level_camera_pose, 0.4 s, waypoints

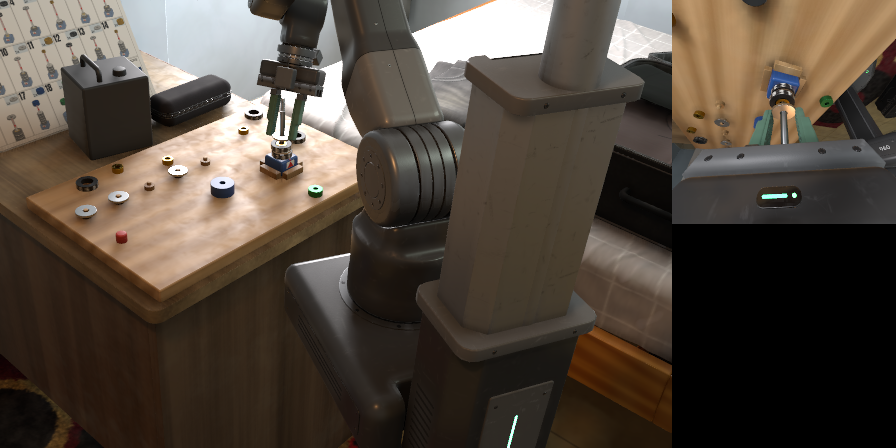R -55 693 1331, -14 90 -40, 95 0 -32, 31. Base. Camera 797, 3 55 83, 100 -6 0
R486673583486590460595500468031 B500500500

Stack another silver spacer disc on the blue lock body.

R486676583486591460595500468000
